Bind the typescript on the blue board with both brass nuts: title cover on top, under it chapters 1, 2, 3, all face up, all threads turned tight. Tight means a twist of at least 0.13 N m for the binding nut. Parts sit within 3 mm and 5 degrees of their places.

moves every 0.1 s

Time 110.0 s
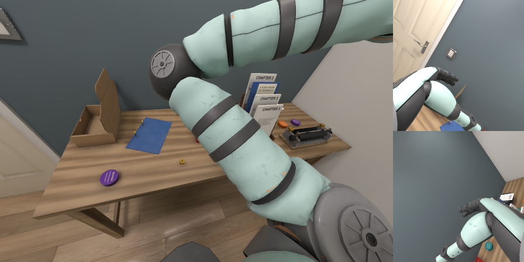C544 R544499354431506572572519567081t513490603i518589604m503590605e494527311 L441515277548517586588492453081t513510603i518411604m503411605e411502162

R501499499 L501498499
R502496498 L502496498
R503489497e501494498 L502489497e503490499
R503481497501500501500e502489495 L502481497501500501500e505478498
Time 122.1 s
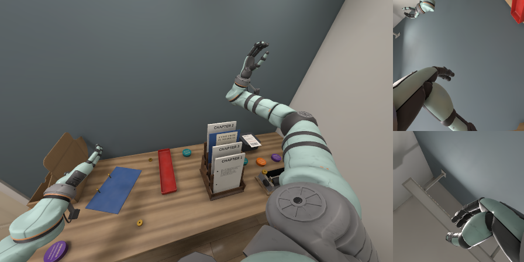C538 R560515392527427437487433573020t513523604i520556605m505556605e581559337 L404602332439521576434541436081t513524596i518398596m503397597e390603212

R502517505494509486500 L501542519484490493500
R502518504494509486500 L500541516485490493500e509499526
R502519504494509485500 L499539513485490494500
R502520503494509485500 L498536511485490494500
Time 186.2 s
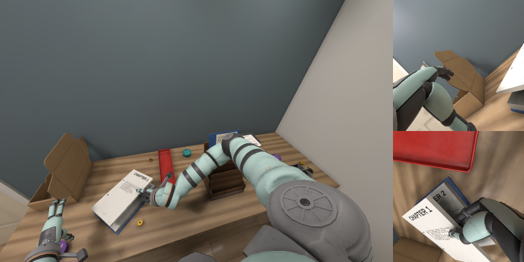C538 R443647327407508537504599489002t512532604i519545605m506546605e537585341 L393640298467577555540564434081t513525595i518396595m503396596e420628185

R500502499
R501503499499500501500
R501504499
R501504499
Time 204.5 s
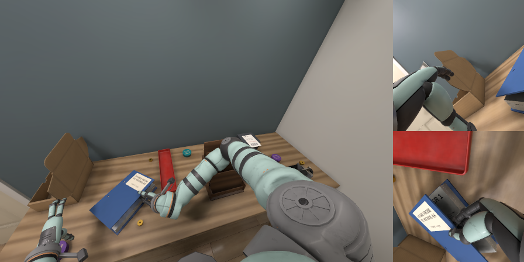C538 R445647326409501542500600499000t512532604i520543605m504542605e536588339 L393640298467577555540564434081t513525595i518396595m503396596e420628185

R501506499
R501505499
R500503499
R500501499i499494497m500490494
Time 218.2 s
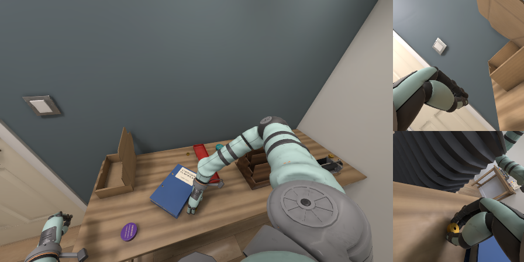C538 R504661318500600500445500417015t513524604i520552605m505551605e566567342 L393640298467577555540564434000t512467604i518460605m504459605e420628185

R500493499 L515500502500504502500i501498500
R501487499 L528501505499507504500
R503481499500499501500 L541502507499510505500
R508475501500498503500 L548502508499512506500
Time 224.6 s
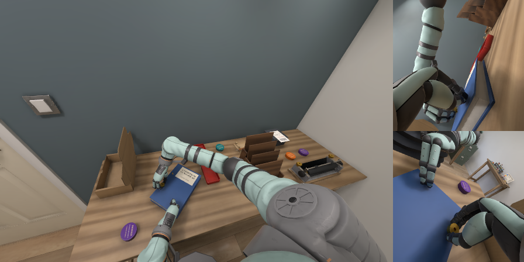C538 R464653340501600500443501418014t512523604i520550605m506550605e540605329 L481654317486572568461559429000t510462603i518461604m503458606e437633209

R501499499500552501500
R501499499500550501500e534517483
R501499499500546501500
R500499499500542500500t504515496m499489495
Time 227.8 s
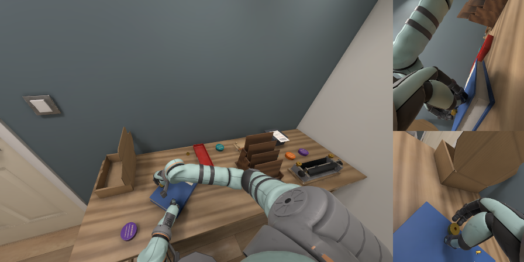C538 R464653340501600501413501549029t513518605i520559605m506560605e557612322 L481654317486572568461559429000t510462603i518461604m503458606e436633210

R500498501499458501500
R500498501499461500500
R500498501499463500500
R500498501499464501500
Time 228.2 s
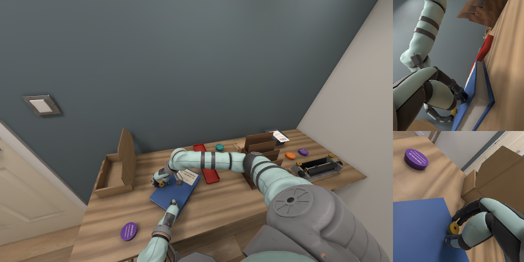C538 R464653340501600501400501493029t513518605i520559605m506560605e559600332 L481654317486572568461559429000t510462603i518461604m503458606e436633210

R500498500499462500500
R500498500499459500500
R499498500500455500500
R499498500500451500500
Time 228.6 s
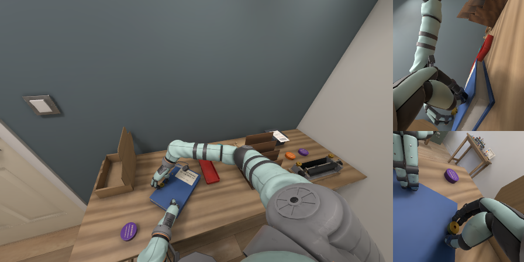C538 R464653340500600501425501434029t513518605i520559605m506560605e550596336 L481654317486572568461559429000t510462603i518461604m503458606e436633210

R499498499499450500500
R499498499499450500500
R499498499500449500500
R500498499501449500500
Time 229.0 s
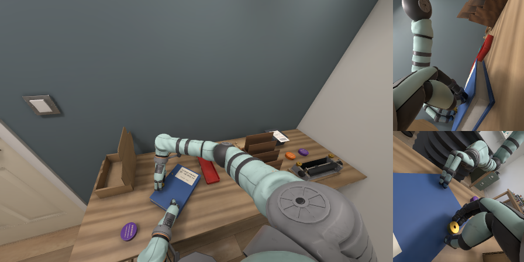C538 R464652340499600499491499400029t513518605i520559605m506560605e530593336 L481654317486572568461559429000t510462603i518461604m503458606e437633210

R500498499501450499500
R500499499501450499500
R500499499501449499500
R500498499501453499500
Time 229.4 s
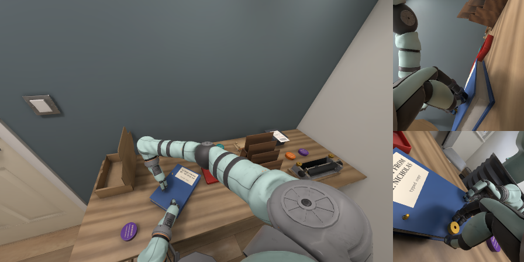C538 R464652340499600499555500416029t513518605i520559605m506560605e513589332 L481654317486572568461559429000t510462603i518461604m503458606e437633210

R501498500501471499500
R501499500
R501500499501498500500
hold
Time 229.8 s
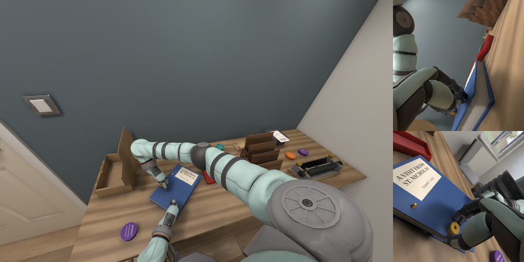C538 R464652340500600500575500434029t513518605i520559605m506560605e510589330 L481654317486572568461559429000t510462603i518461604m503458606e437633210

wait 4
R501499500
hold
hold
hold
Rt500506500i500495500m500495500
hold
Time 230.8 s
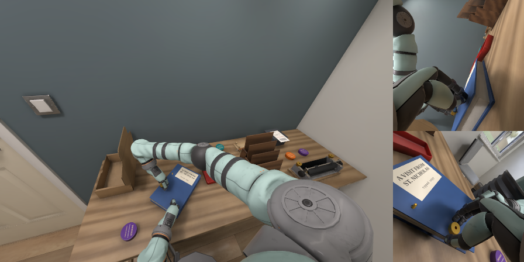C538 R464652340500600500575500433024t513521605i520557605m506558606e510589330 L481654317486572568461559429000t510462603i518461604m503458606e437633210

Rt500506500m500494500
Rt500505500i500495500m500494500
Rt500505500i500495500m500499500
Rt500503500i499500500m500500499
Rt500506498i499498499m500495498
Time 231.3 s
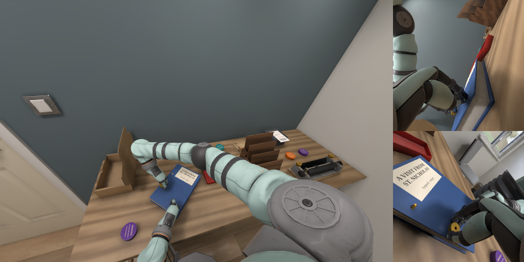C538 R464652340500600500575500433017t513525605i520554606m506556606e510589330 L481654317486572568461559429000t510462603i518461604m503458606e437633210

Rt501510496i499495498m499492497
R500499499500512500500t501511496
R501499499500534500500i499494498m499492497
R501498500500548500500t500510497e525501512
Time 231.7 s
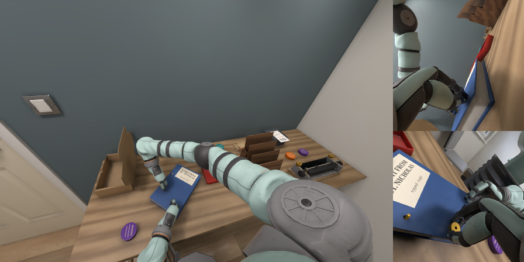C538 R465653340500600500549500413015t514527604i521553605m505555605e513589332 L481654317486572568461559429000t510462603i518461604m503458606e437633210

R500498500500552500500
R500498499500553501500t500511497i499494499
R500498499500554501500t500513496i498493498m500492497
R500499500500554501500t500515495i498492497m500492497
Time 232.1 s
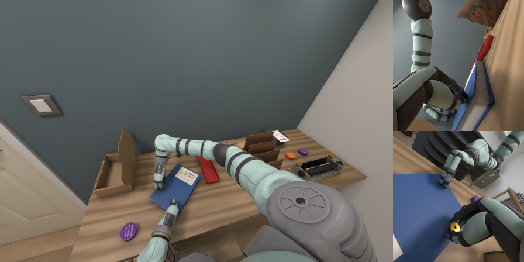C538 R464653340501600501470501405014t513527604i521553605m505554605e531592336 L481654317486572568461559429000t510462603i518461604m503458606e437633209

R500499500500553501500t501516495i498492497
R500499500500552501500i498491497
R500499500500550501500t501515495
R499498500500545501500
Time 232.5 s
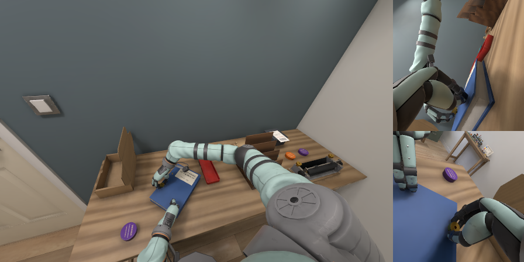C538 R464653340501600500412501452014t513527604i520553605m505553605e550595336 L481654317486572568461559429000t510462603i518461604m503458606e436633210

R499499500500539501500
R499499500500534501500
R499498500500530500500
R499499500500528500500
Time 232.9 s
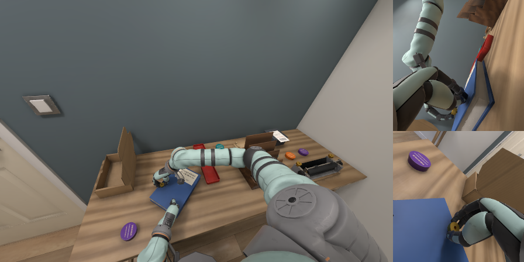C538 R464652340500600499400500500014t513526604i520553605m505553605e558595335 L481654317486572568461559429000t510462603i518461604m503458606e436633210

R499499500501528500500
R500498500501530500500
R500498500500532500500
R500499500500534500500
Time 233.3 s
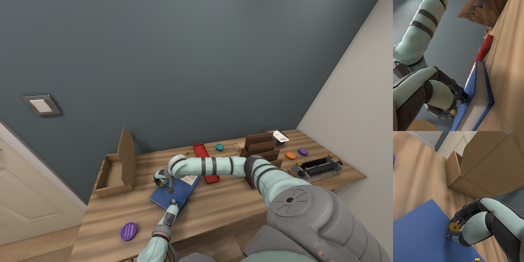C538 R464652340500600499411500545014t513526604i520553605m505553605e560602330 L481654317486572568461559429000t510462603i518461604m503458606e437633210

R499499500501537500500
R499498500501540499500
R500498500501543499500
R500499500501546500500t500517494i499493498m500494498
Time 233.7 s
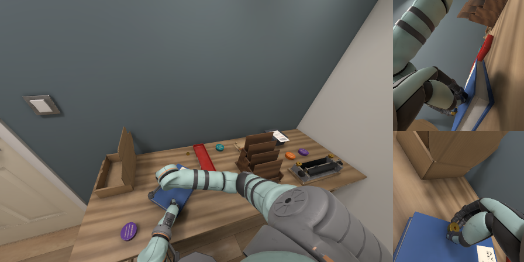C538 R464652340500600500453500588014t513526604i520552605m505552605e552615321 L481654317486572568461559429000t510462603i518460605m503458606e437633210

R499498500501550500500
R499498500500552500500
R499498499500553499500
R500498498501541499500e451507459
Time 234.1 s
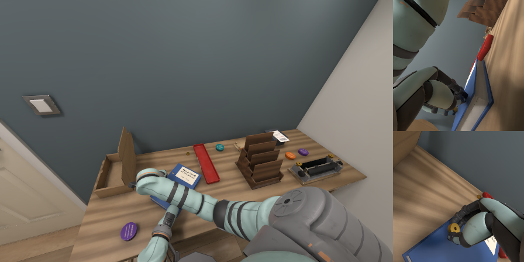C538 R464653341499600499528501596014t510526604i520552605m505554606e530627299 L481654317486572568461559429000t510462603i518460605m503458606e437633210

R500498497501519499500
R500498498500505499500 L500502499
Rt504516495m500492497
hold
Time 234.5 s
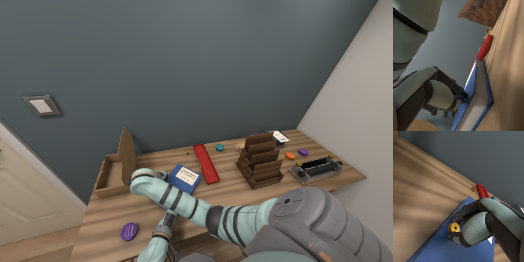C537 R464653341500600500537500593014t511527604i520552605m505554606e524627294 L481655317486572568461559429000t510462603i518460605m503458606e437633210

R500498499500499500500t502508498i499496499m500496499
R500498499500498500500t499500500i500499500m500499500
R501498499500496500500t499499500i500501500m500501500
R501499501500492500500t499498500i500502500m500502500
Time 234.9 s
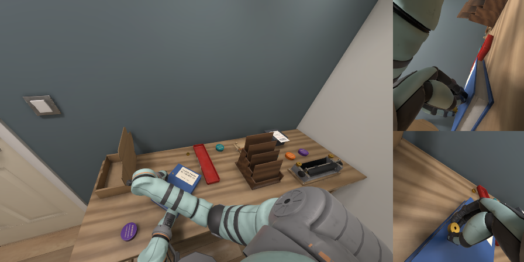C537 R464653341500600500534500594017t510525604i521554606m505555606e525627295 L481655317486572568461559430000t510462603i518460605m503458606e437633210

R500499502500480500500t500498500i500502500m500502500
R500499501500462500500t500498500i500503500m500503500e544489543
R501499500500451500500t501495500i500505500m500504500
R503500500499447500500t502495500m500503499
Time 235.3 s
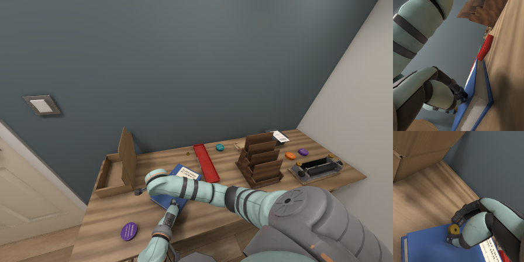C538 R464653341500600501475499597025t511521605i521558605m505559606e541623311 L481654317486572568461559430000t510462603i518460605m503458606e437633210

R502499499498447500500t502495499
R501498499498447500500t502499500i499501500
R500498500499450501500e529460533
R500498500499454501500t500501500
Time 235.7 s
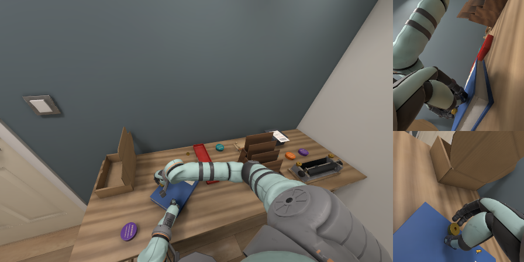C538 R464653341501600501415500553029t513518604i520559605m505560605e557607327 L481654317486572568461559429000t510462603i518460605m503458606e437633210

R501498500499457500500t500501500
R501498500499461500500
R500498500499464501500
R499497501499467501500
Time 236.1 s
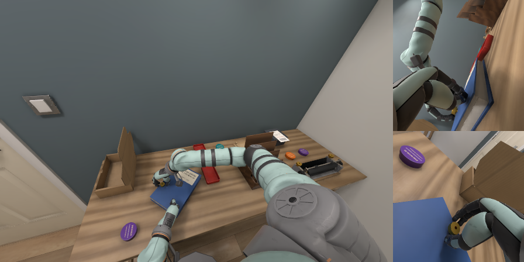C538 R465653341501600501400501504028t513519604i520559605m505560605e559594336 L481654317486572568461559429000t510462603i518460605m503458606e437633210

R499497501499466501500e488489507
R500498500499464500500
R500498499500459500500
R499498499500453500500
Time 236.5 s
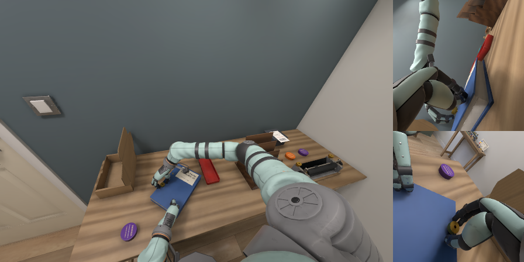C537 R465653341500600501418501443028t513519604i520559605m505560605e552591338 L481655317486572568461559429000t510462603i518460605m503458606e437633210

R499498499499448500500
R499498499499447500500
R499498498500447500500
R500498498501447500500
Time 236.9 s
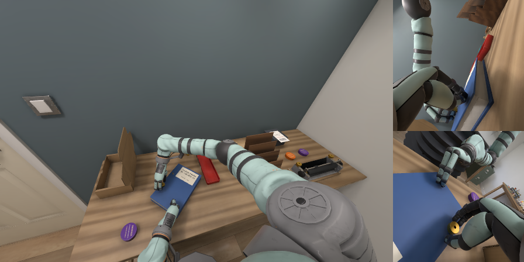C538 R464653341499600499482499402028t513519604i520559605m505560605e532591337 L481655317486572568461559429000t510462603i518460605m503458606e437633209

R500498499501458499500
R500498500501480499500
R500498500501495499500
hold
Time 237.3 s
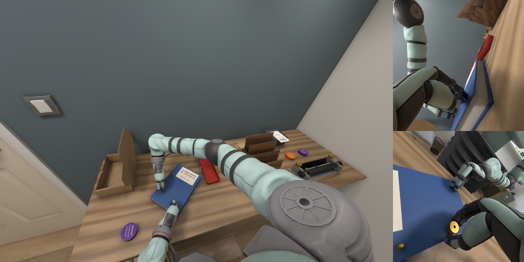C537 R464653341500600500511500401028t513519604i520559605m505560605e522589336 L481655317486572568461559430000t510462603i518460605m503458606e437633209

R501499499
Rt500505500i500495500m500495500
hold
Ri500495500m500495500
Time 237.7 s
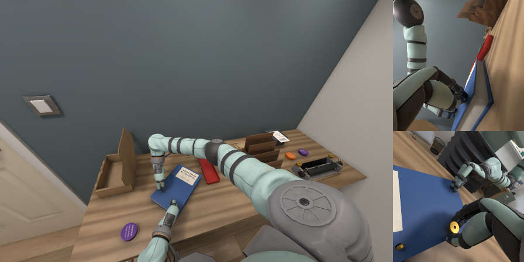C537 R464653341500600500510500401021t513523604i520556606m505556605e522589336 L481655317486572568461559429000t510462603i518460605m503458606e437633209

Rt500504500i500499500m500495500
Rt500504500m501495500
Rm501499500
Rt500501499i500497499m500498499
Rt500507498i500494499m499495498
Rt501513496i499491498m499492497
Rt501515495i499491497m500491496
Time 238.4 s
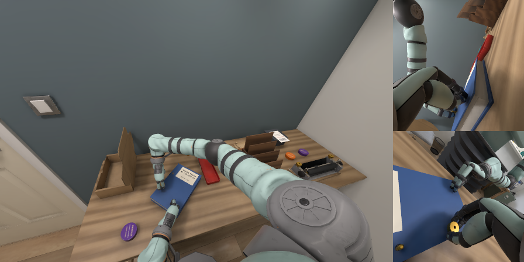C537 R464653341500600500510500401015t513526604i520554606m505553605e522589336 L481655317486572568461559430000t510462603i518460605m503458606e437633210

R501499500500511500500t501510497i499494498m500494497
R501499499500532500500
R501499499500546500500
R501499500500550500500t502512496i499494498
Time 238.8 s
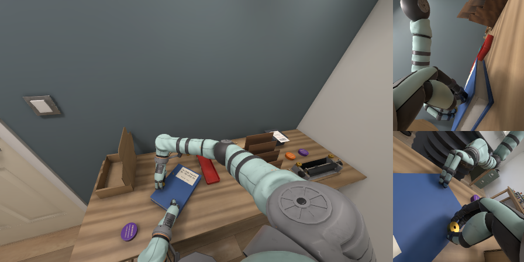C537 R465653341501600500470500404015t512526604i520554605m505552605e533591338 L481655317486572568461559430000t510462603i518460605m503458606e437633209

R501499500500551501500t502514495i498493498m500493497
R500499499500550501500t502515495e544500501
R500498499500546501500
R500498499500540501500
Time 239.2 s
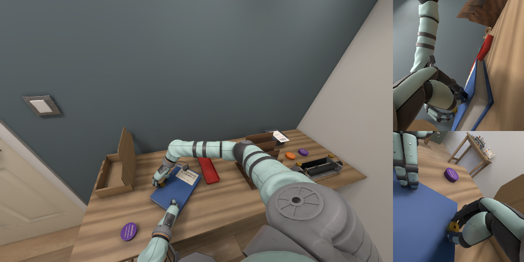C538 R464653341501600500414501449015t513526604i520554605m505552605e551591338 L481655317486572568461559429000t510462603i518460605m503458606e437633210

R500499499500534501500
R499499499500529500500
R499498498500526500500
R499498498500525501500
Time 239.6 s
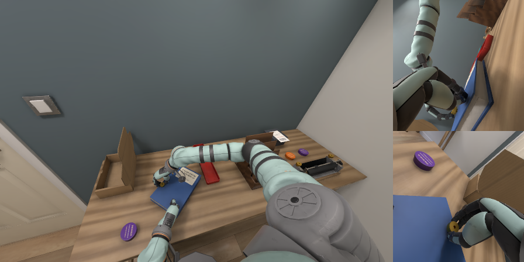C538 R464653341501600500400501493014t512526604i520554605m505552604e557590338 L481655317486572568461559429000t510462603i518460605m503458606e437633210

R499499499500525500500
R499499499500525500500t504515495m500494498
R499498499500527500500
R499498499501530500500
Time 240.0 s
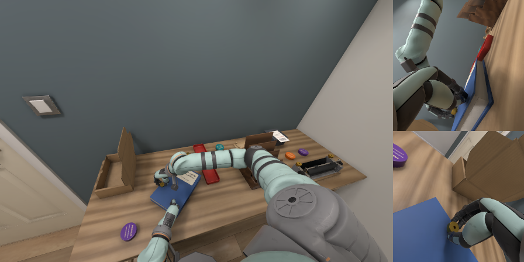C538 R464653341500600499405500531014t512526604i520554605m505551605e559596335 L481655317486572568461559429000t510462603i518460605m503458606e436633210

R499499499501532500500
R498498499501534500500
R498498499500537500500
R498498499500540499500
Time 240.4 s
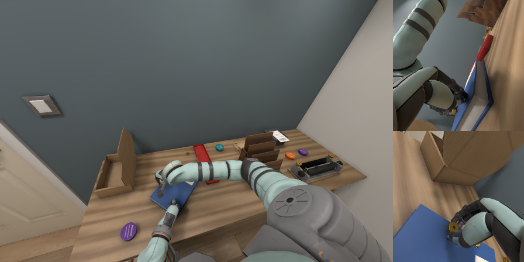C538 R464653341499600499432500573014t512525604i519553605m506551605e555606328 L481655317486572568461559429000t510462603i518460605m503458606e436633210

R498498499501543499500
R498498499501544499500
R498498500501546499500
R498498500501549499500t506516495m499495498
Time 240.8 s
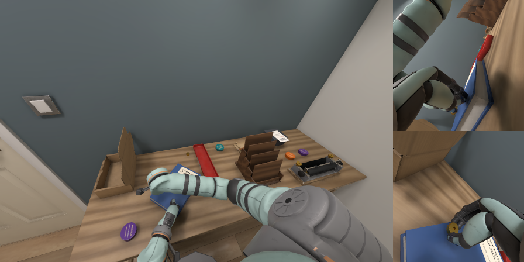C537 R464653341499600499492501600015t511524604i519552605m505551605e541621314 L481655318486572568461559429000t510462603i518459605m503458606e436633210

R499498499501539499500
R499498499500518499500
R499498499500504499500t507518494
hold
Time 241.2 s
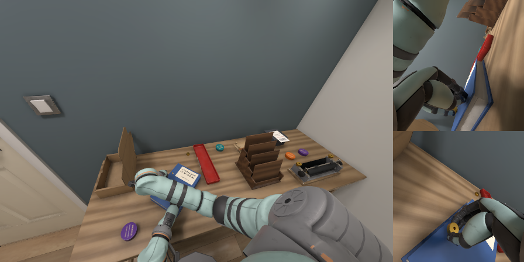C537 R464653341499600500527500596014t511525604i519553605m504551605e530626302 L481655318486572568461559430000t510462603i518459605m503458606e437633210

R500499499500500499500
R499499500500499499500t503509498i500497499m500498499
R499499500500497499500t499500500i500499500m500501500
R499498500500484500500t499499500i500501500e516493520
